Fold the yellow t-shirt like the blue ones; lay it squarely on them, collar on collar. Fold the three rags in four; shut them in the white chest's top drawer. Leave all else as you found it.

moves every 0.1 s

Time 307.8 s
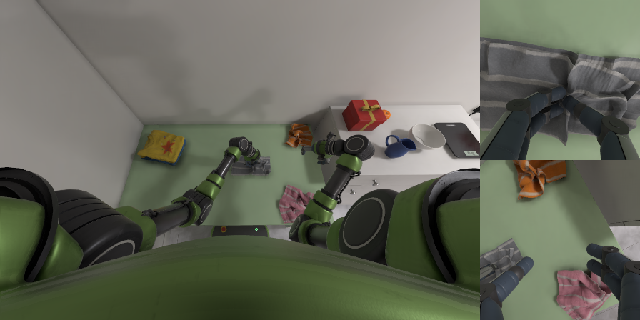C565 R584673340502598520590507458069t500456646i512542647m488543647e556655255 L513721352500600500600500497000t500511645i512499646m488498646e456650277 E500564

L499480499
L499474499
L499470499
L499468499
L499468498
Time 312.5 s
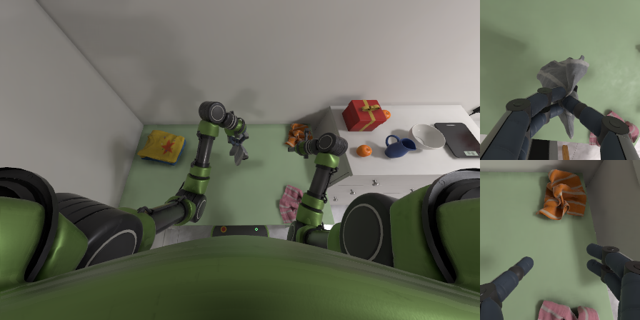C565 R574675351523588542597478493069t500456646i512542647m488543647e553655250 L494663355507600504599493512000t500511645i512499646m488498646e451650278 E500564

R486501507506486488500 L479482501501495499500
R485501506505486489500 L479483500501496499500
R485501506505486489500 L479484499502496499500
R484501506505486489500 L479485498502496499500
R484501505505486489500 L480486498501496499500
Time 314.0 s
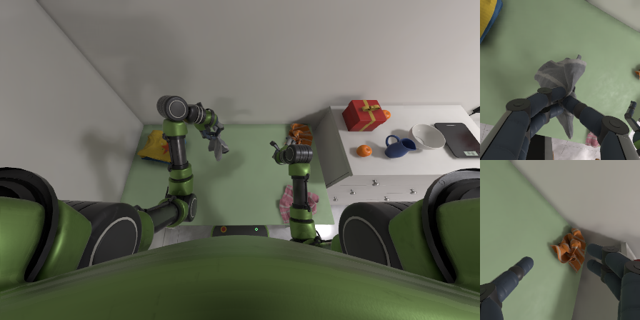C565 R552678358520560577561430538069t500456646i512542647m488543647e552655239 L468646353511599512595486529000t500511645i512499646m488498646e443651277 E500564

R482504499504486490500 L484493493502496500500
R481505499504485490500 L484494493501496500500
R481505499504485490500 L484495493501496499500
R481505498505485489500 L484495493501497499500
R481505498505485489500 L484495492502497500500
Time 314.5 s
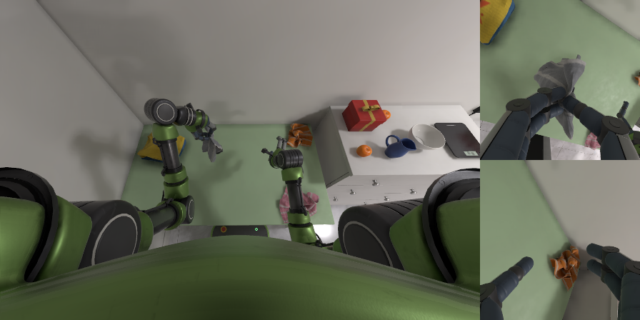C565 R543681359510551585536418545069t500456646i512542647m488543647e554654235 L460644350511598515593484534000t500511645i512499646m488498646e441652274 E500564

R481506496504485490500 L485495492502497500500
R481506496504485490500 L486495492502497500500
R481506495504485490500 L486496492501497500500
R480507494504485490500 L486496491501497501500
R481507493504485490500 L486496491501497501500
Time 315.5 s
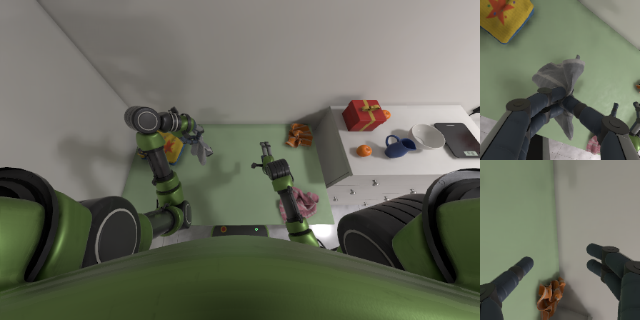C564 R527686355487542590495409542069t500456646i512542647m488543647e558653230 L450641345509598520590483540000t500511645i512499646m488498646e439653269 E500564

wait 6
R501499499
hold
hold
hold
hold
B495495499
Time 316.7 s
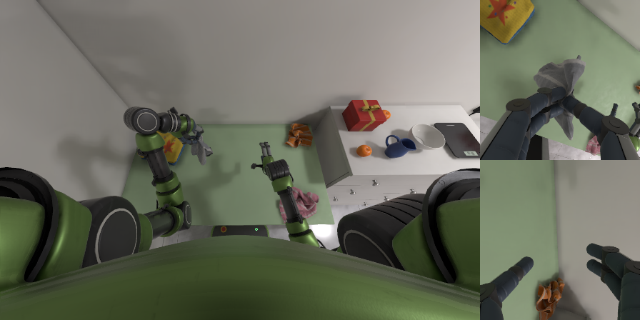C564 R527686355487542590494409542069t500456646i512542647m488543647e558653230 L449641345509597520590483541000t500511645i512499646m488498646e439653269 E500564

B487487498
B478478498
B470470497
B463463496
B458458495
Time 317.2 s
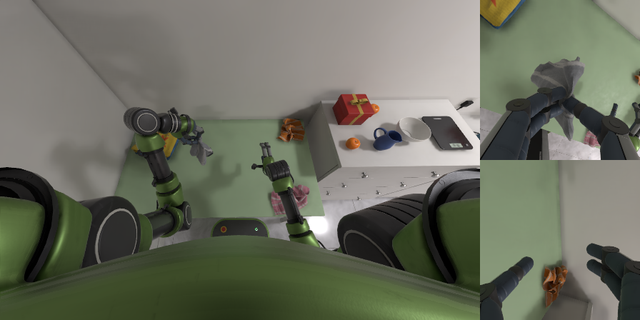C565 R528686354487542590494409542069t500456646i512542647m488543647e559653228 L450641344509597520590483541000t500511645i512499646m488498646e440653268 E500564

B456456495
B455455494
B456456495
B459459495
B464463496
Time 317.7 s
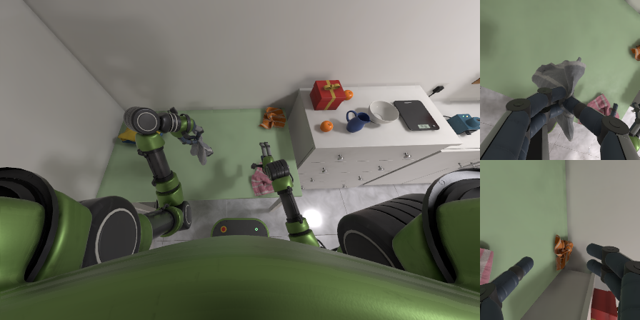C564 R527686355487542590494409542069t500456646i512542647m488543647e560653228 L449641345509597520590483541000t500511645i512499646m488498646e440653267 E500564

R499500500 B470469496
B477477497
B486487498
B495494499
B499494499
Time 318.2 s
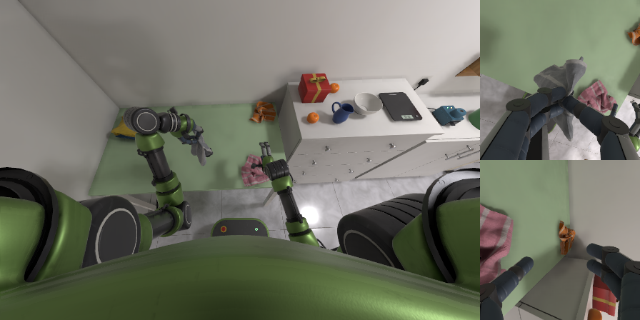C564 R526686356487542590494409541069t500456646i512542647m488543647e557653231 L449640345509597521590483541000t500511645i512499646m488498646e437653270 E500564

B498487498
B495476496
B493465494
B491456493
B489450492
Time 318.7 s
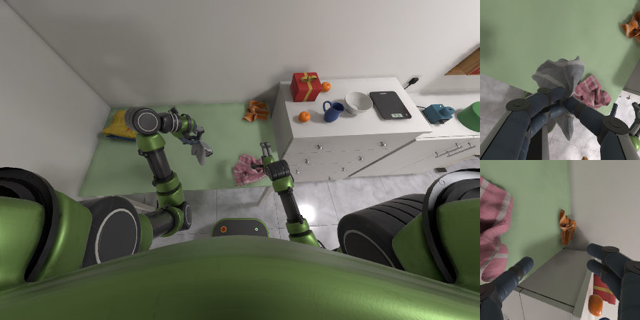C565 R529686354487542590494409542069t500456646i512542647m488543647e563653228 L451641344510597520590483541000t500511645i512499646m488498646e444653268 E500564

B488444491
B488440490
B488436490
B487434489
B486433489
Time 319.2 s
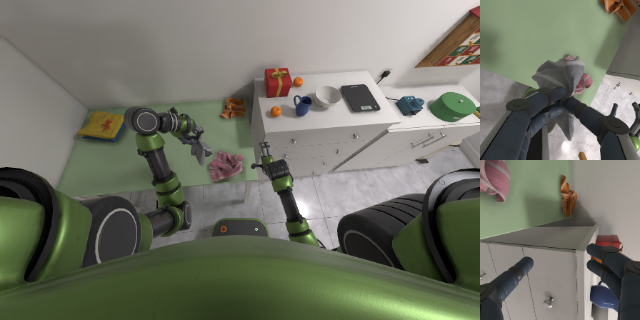C565 R528686355487542590494409542069t500456646i512542647m488543647e559653229 L450641345509597520590483541000t500511645i512499646m488498646e439653268 E500564

B486434489
B487436489
B488440490
B489446491
B490452492
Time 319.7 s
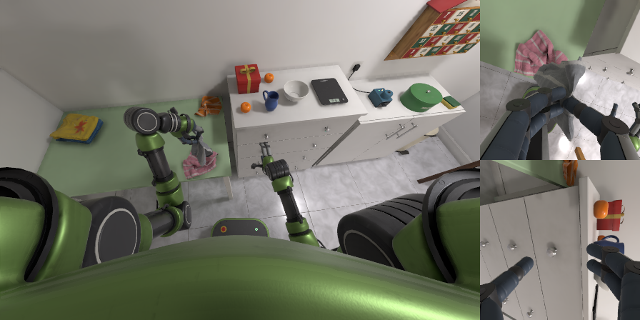C564 R527686355487542590494409542069t500456646i512542647m488543647e557653230 L449641345509598520590483541000t500511645i512499646m488498646e437653269 E500564

B492459493
B494467495
B495477496
B497486497
hold
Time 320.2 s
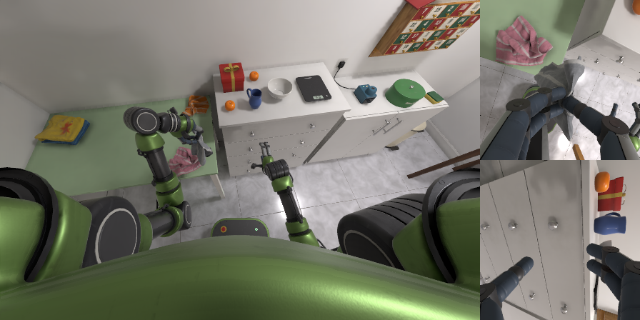C564 R526686355487542590495409542069t500456646i512542647m488543647e557653230 L449641345509597520590483541000t500511645i512499646m488498646e437653269 E500564

hold
hold
hold
hold
hold
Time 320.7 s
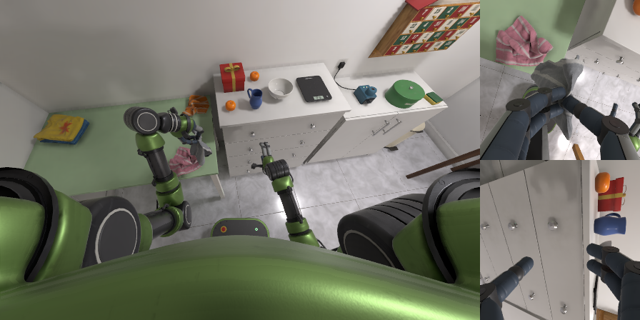C565 R528686355487542590494409542069t500456646i512542647m488543647e559653229 L450641345509597520590483541000t500511645i512499646m488498646e439653269 E500564

hold
hold
hold
hold
hold
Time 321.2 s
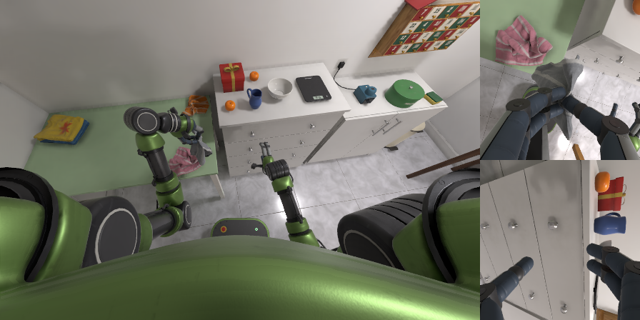C565 R527686355487542590494409542069t500456646i512542647m488543647e558653230 L449641345509597520590483541000t500511645i512499646m488498646e439653269 E500564

hold
hold
hold
hold
hold
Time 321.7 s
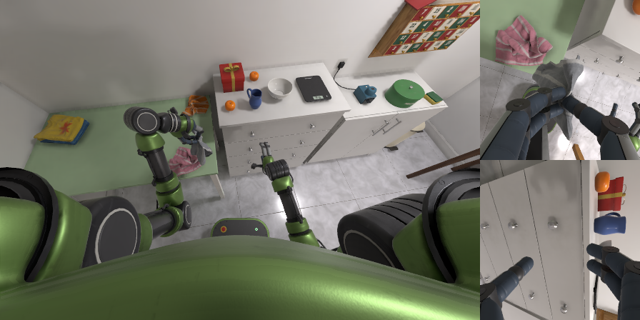C564 R527686355487542590494409542069t500456646i512542647m488543647e558653230 L449641345509597520590483541000t500511645i512499646m488498646e439653269 E500564

hold
hold
hold
R500504502501500500500t500505500i500495500m500495500
R499509505503500500500
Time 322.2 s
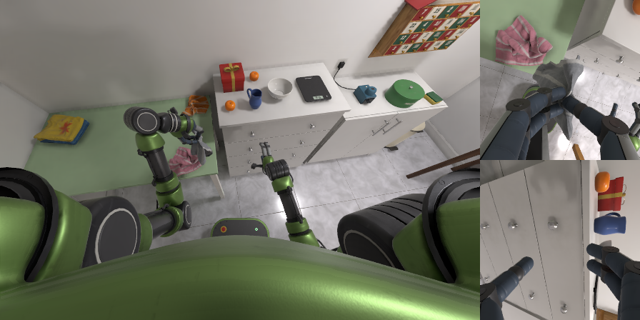C564 R527686355487542590494409542068t500457646i512542647m488542647e558653230 L449641345509597520590483541000t500511645i512499646m488498646e439653269 E500564

R497515510505500501500t500505500i500495500
R496521515506499501500t500504500i500495500m500495500
R495525520508499501500t500505499m500496499
R495528524509499501500t500502500i500498500m500497500
R495528526509499501500t500507499i500495499m500495499
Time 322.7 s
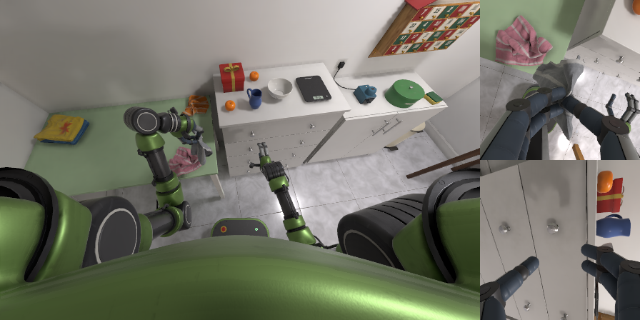C564 R525696363486532594495405532054t500464645i512535647m488535646e557654234 L449641345509597520590483541000t500511645i512499646m488498646e439653269 E500564

R494527527509499501500t500499500i500499500m500499500
R494525529509499501500t500499500m500501500
R493523530509499502500i500502500
R493521531509500502500m500501500
R493519531508500501500i500501500
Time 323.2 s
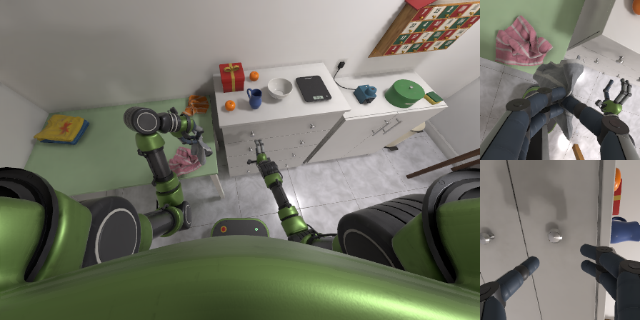C565 R522707376484518597497402518054t500464645i512535646m488535646e553655246 L449641345509597520590483541000t500511645i512499646m488498646e439653269 E500564

R493516530507500501500
R494513528506500501500
R496509522504500501500
R497506516503500501500
R498503508
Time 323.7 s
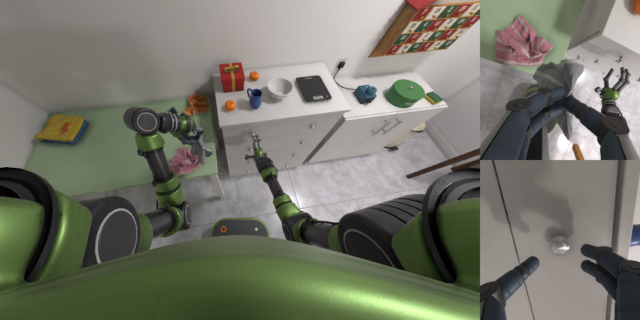C565 R520712388484509598499400509054t500464645i512535647m488535646e550655259 L449641344509597520590483541000t500511645i512499646m488498646e439653268 E500564

R499501503
hold
hold
hold
R500499500
R500499502
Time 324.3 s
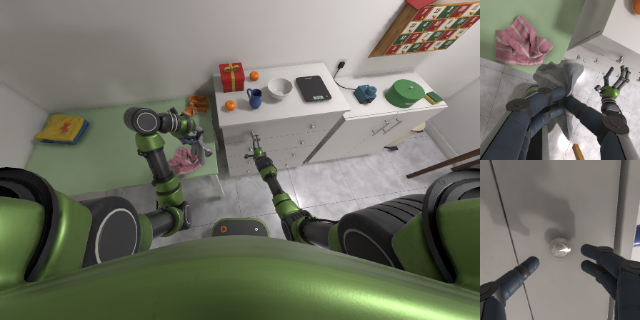C565 R520713389484509598499400509054t500464645i512535647m488535646e549655260 L449641344509597520590483541000t500511645i512499646m488498646e439653268 E500564

R500500503
R500499505
R500499505
R500499506
R499500506
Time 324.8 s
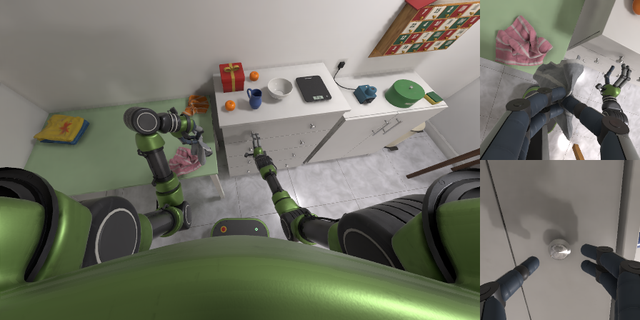C565 R519713392484509598499400509054t500464645i512535647m488535646e549654262 L449641344509597520590483541000t500511645i512499646m488498646e439653268 E500564

R499499506
R499499506
R500500506
R500500506
R500499506
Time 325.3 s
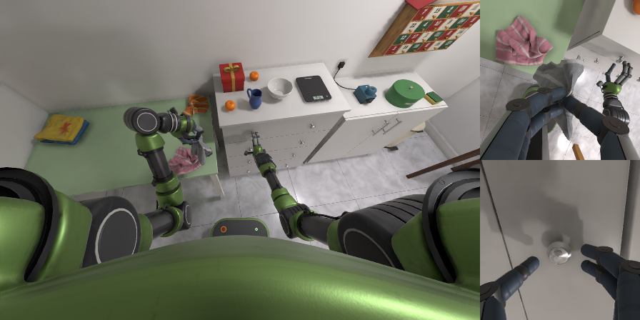C565 R519713395484509598499400509054t500464645i512535647m488535646e548654266 L449641344509597520590483541000t500511645i512499646m488498646e439653268 E500564

R499499506
R499499506500500499500
R499499506
R499499506
R499499506
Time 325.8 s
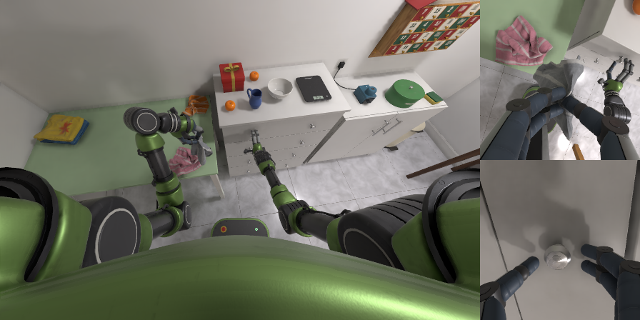C565 R519713398484509598498400509054t500464645i512535647m488535646e547653269 L449641344509597520590483541000t500511645i512499646m488498646e439653268 E500564

R500499506
R500499506
R500499505
R499499504
R500499499
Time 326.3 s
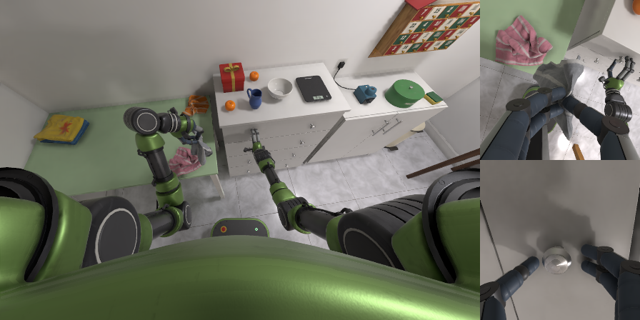C564 R518713400484509598498400509054t500464645i512535646m488535646e547652272 L449641344509597520590483541000t500511645i512499646m488498646e439653269 E500564

hold
hold
hold
hold
hold
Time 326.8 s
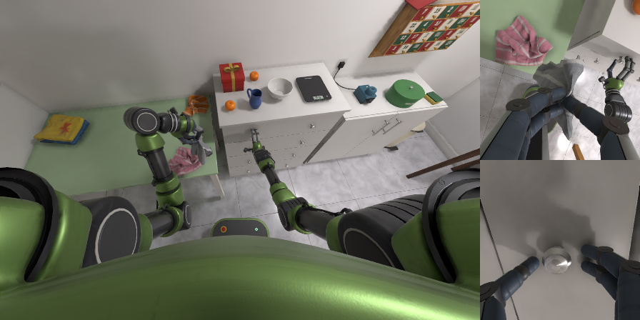C565 R518713400484509598498400509054t500464645i512535646m488535646e547652271 L449641344509597520590483541000t500511645i512499646m488498646e439653268 E500564

hold
hold
hold
hold
hold
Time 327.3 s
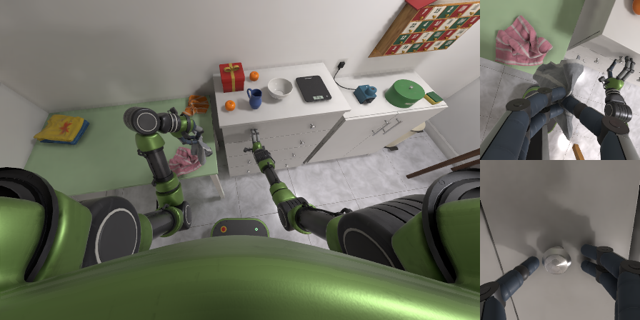C565 R518713400484509598498400509054t500464645i512535646m488535646e547652271 L449641344509597520590483541000t500511645i512499646m488498646e439653268 E500564

Rt500505500i500495500m500495500
hold
Ri500495500
Rt500505500i500495500m500495500
Rt500505500i500495500
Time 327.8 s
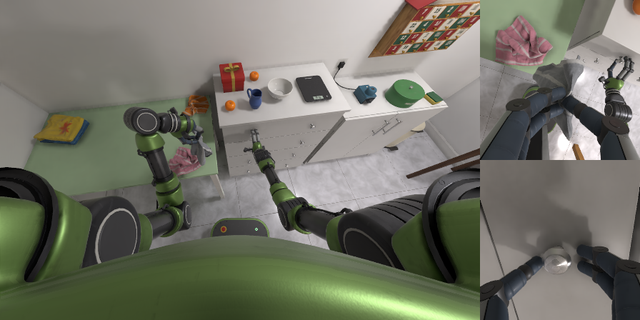C565 R518713400484509598498400509042t500470645i512529647m488529646e547652271 L449641344509597520590483541000t500511645i512499646m488498646e439653268 E500564

Ri500495500m500495500
Rt500505500i500495500m500496500
Rt500504500i500495500m500496500
Rt500499500i500495500m500496500
Ri500495500m500496500
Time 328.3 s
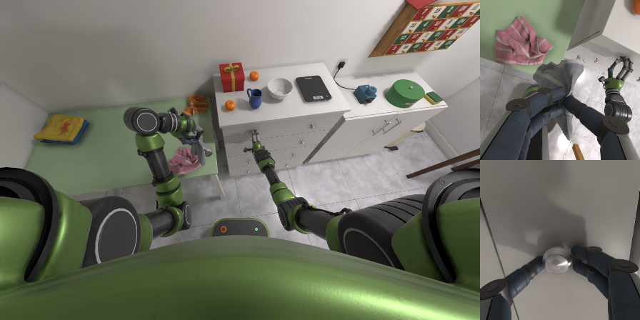C565 R518713400484509598498400509032t500473645i512522647m488523646e547652271 L449641344509597520590483541000t500511645i512499646m488498646e439653268 E500564

Ri500495500m500496500
Ri500495500m500496500
Ri500495500m500496500
Ri500495500m500496500
Ri500495500m500496500
